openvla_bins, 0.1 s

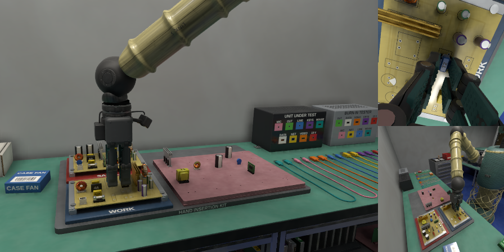R -165 118 722, -3 97 23, 35 22 -91, 15. Camera 359, 3 -97 -23

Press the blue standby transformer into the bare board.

128 128 128 128 128 128 0
